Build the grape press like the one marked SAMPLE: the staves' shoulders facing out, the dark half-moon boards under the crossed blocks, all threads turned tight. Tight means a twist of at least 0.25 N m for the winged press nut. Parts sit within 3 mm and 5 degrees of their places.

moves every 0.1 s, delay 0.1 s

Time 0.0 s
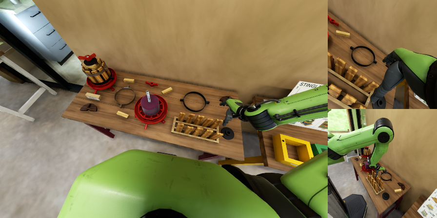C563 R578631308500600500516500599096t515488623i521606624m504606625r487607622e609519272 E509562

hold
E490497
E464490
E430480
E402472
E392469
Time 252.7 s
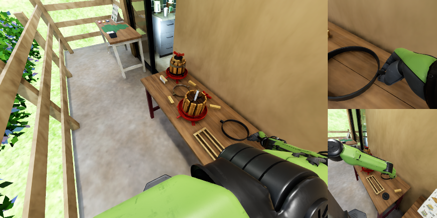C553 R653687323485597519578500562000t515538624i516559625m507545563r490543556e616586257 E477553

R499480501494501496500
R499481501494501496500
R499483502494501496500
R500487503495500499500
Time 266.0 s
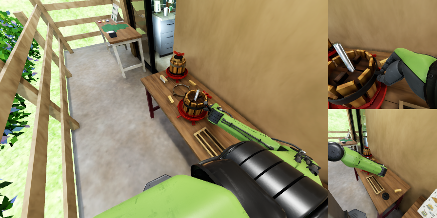C553 R575659364473582550587498550000t517538624i517558625m507545563r490543556e603606264 E477553

R500529499492500496500
R501529498492499496500
R501528498492499496500
R500524498492499497500t501526488
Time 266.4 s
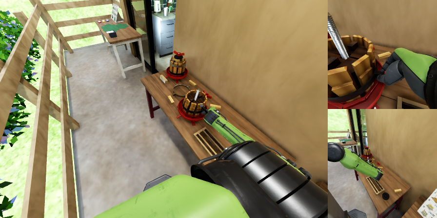C553 R575671364476588541586500551000t517538624i517558625m507545563r490543556e594616264 E477553

R500518499494500497500
R500510499496500498500
hold
hold
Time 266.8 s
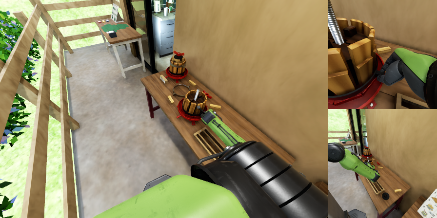C553 R575678364479591535586501551000t517538624i517558625m507545563r490543556e590619266 E477553

R500500499500500500500
hold
hold
hold
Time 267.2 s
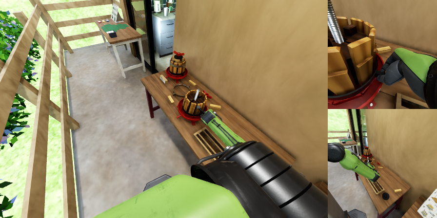C553 R575678364479591535586501551000t516538624i517558625m507545563r490543556e590619266 E477553

R499500499
R498500500
R498500500499500500500
hold
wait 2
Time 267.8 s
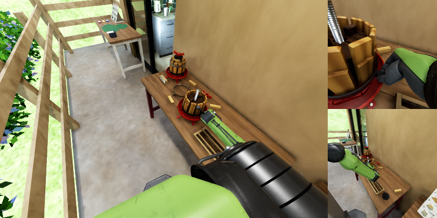C553 R575678364479592534586501551000t516538624i517558625m507545563r490543556e589619266 E477553

hold
R499500501500499500500
R499500502
hold
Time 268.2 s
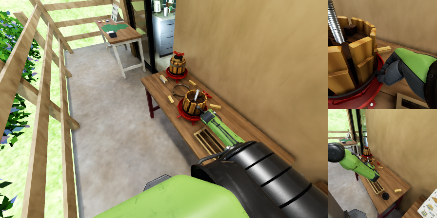C553 R575678365479592534586500552000t516538624i517558625m507545563r490543556e589619267 E477553

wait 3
Rt501520492i503479490
Rt500507498i501492498
R499500500t500499500i500501500
Rt500498500i499502500
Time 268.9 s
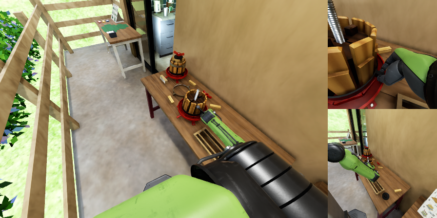C553 R575678365479592534586500552000t516537624i518559626m507545563r490543556e589620267 E477553

R499501500t500497500i499503500
Rt500496500i499504500
Rt500491500i499508500m500499505r500498504
Rt499492500i499505500m500497505r500499505
